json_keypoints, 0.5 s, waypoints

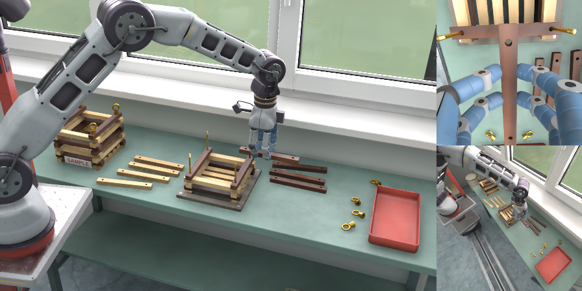R 873 341 862, 1 1 -100, 21 98 1, 12, tips 19 -14 146, 18 14 146, -18 14 145, -18 -14 145. Base. Camera 932 -828 1584, -13 85 -52, 99 16 0
{"arm": {"points": [872.5, 340.1, 981.8, 870.0, 325.6, 861.6, 876.9, 356.9, 862.0], "thumb": [18.7, -13.8, 145.6], "index": [18.4, 14.2, 145.7], "middle": [-18.4, 13.9, 145.3], "ring": [-18.4, -14.1, 145.2]}, "base": [0.0, 0.0, 0.000]}

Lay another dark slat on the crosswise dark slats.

{"arm": {"points": [724.5, 321.7, 1001.0, 722.2, 312.9, 881.0, 726.2, 332.5, 881.1], "thumb": [18.7, 3.2, 137.6], "index": [18.4, -11.7, 132.7], "middle": [-18.4, -10.0, 133.4], "ring": [-18.4, 9.8, 133.2]}, "base": [0.2, -0.1, 0.000]}
